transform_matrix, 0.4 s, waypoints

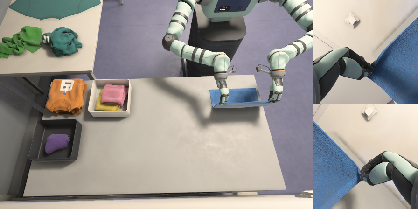R 680 -125 914, 38 0 -92, 92 1 38, 0, tips 12 37 103, 17 47 105, 4 47 104. L 679 122 914, 38 1 -93, -93 0 -38, 0, tips 11 -36 104, 19 -38 104, 2 -47 106. Base. Camera 1094 -441 1797, -42 -1 -91, 3 100 -3
right matrix: -0.006 0.924 0.382 0.680 1.000 0.006 0.002 -0.125 0.000 0.382 -0.924 0.914; gripper: 0.000; thumb: 0.012 0.037 0.103; index: 0.017 0.047 0.105; middle: 0.004 0.047 0.104
left matrix: 0.001 -0.926 0.377 0.679 -1.000 0.001 0.006 0.122 -0.006 -0.377 -0.926 0.914; gripper: 0.000; thumb: 0.011 -0.036 0.104; index: 0.019 -0.038 0.104; middle: 0.002 -0.047 0.106
base: 0.000 0.000 0.000

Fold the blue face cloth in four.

right matrix: -0.007 0.925 0.380 0.693 1.000 0.007 0.001 -0.126 -0.002 0.380 -0.925 0.900; thumb: 0.015 0.047 0.099; index: 0.017 0.037 0.101; middle: 0.004 0.044 0.102
left matrix: 0.001 -0.928 0.371 0.692 -1.000 -0.001 0.000 0.122 0.000 -0.371 -0.928 0.899; thumb: 0.014 -0.052 0.097; index: 0.017 -0.032 0.101; middle: 0.003 -0.039 0.102
